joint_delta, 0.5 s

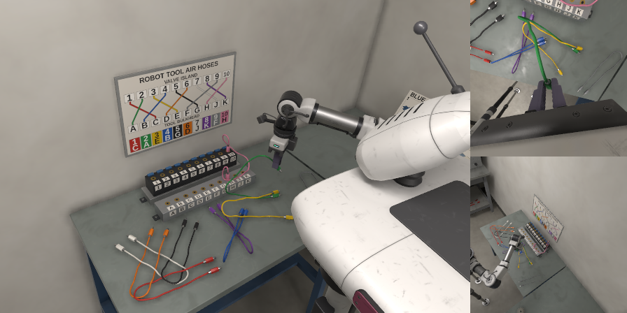R joints 75 110 -72 114 -65 94 7, 649 -82 270, 5 2 -100, 60 -80 1, 13. Torso joints 620. Base. Camera -142 542 1025, 69 -41 -60, -47 -88 6

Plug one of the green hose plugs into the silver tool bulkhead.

R563515724526514475750487 B500500500
